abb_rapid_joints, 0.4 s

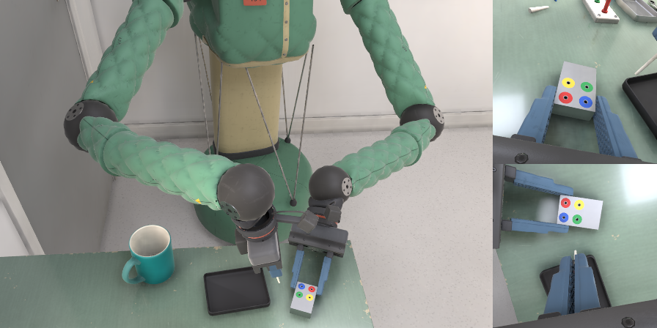R joints 70 33 -55 79 76 -96 139, 947 -204 95, 7 25 -97, 98 -18 2, 3. L joints 52 15 -57 90 -160 52 34, 951 -137 19, 77 -46 -46, -51 -86 0, 40. Torso joints 553. Camera 1427 -374 839, -70 17 -69, 23 97 0
T_ROB_R: MoveAbsJ [69.8,33.1,-55.0,78.9,76.4,-96.5,138.8], vmax, fine, tool0;
T_ROB_R: g_MoveTo 2.6;
T_ROB_L: MoveAbsJ [52.1,15.1,-56.6,90.3,-160.1,51.5,33.9], vmax, fine, tool0;
T_ROB_L: g_MoveTo 39.7;
Set_torso [553.5];

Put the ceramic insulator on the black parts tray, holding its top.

T_ROB_R: MoveAbsJ [62.7,38.3,-48.9,83.6,79.9,-88.8,142.9], vmax, fine, tool0;
T_ROB_R: g_MoveTo 5.4;
T_ROB_L: MoveAbsJ [52.1,15.1,-56.6,90.3,-160.0,51.4,33.8], vmax, fine, tool0;
T_ROB_L: g_MoveTo 29.7;
